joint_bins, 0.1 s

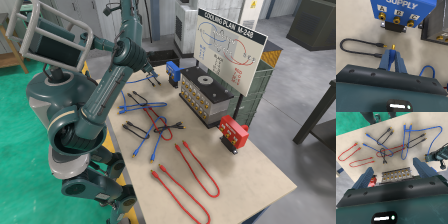R joints 136 -4 -81 58 130 -115 75, 347 64 486, 0 0 -100, 0 100 0, 110. L joints 109 67 -121 103 -112 47 46, 558 361 121, 58 0 -81, -2 -100 -1, 16. Torso joints 407. Base. Camera 138 -728 808, 32 67 -67, 90 -43 1

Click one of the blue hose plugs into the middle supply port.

128 128 128 129 128 128 128 255 124 120 128 117 132 124 125 0 129 128 128 128
